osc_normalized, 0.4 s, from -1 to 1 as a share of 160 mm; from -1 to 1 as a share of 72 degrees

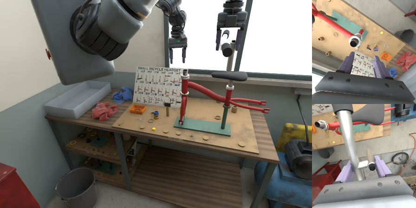R 515 -241 539, 0 0 -100, 64 -77 0, 61. L 487 44 428, 1 0 -100, -86 52 -1, 56. Base. Camera -79 -694 698, 42 75 -50, 85 -52 -6

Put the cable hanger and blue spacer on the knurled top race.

[0.000, 0.000, 0.000, 0.000, 0.000, 0.000, -0.09, -0.262, 0.488, -0.146, 0.000, 0.001, 0.267, -0.12, 0.000, 0.000, 0.000]
